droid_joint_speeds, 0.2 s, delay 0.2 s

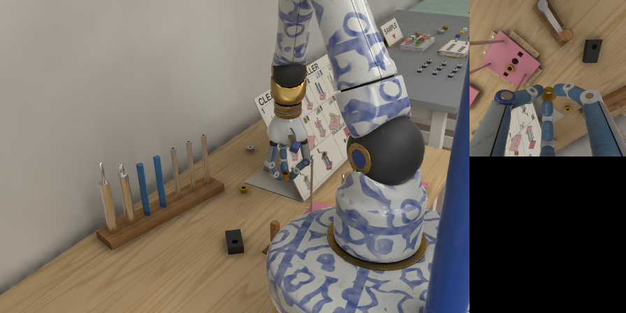R joints 34 28 -15 127 18 26 -63, 315 -265 163, 3 -1 -100, 100 1 3, 19, tips 0 -16 146, 16 9 146, -16 9 146. Torso joints 584. Base. Camera -45 716 785, 39 -78 -48, -90 -42 -5

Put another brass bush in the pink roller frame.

[0.39, -0.32, -0.16, 0.11, -0.12, 0.17, -0.45, 0.97, 0.000, 0.000, 0.000, 0.000, 0.000, 0.000, 0.000, 0.000, 0.000, 0.000, 0.000, 0.000, 0.00]
